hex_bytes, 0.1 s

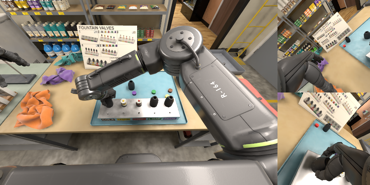R -163 440 275, -5 99 -16, 27 17 95, 38, tips 13 14 104, 20 64 105, 5 65 105, -8 36 47, -18 35 42. L -407 220 245, 0 100 0, 3 0 -100, 81, tips 13 10 103, 18 -89 104, 3 -89 105, -11 -90 102, -24 -88 86. Base. Head -1 53. Camera 528, 0 80 60, 100 0 0

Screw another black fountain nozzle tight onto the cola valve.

800800800800800800B577F778A81880A83880B7F9843811800800800800800800800800800800800800000800800800800800800800800800800800800800800800800800800800800
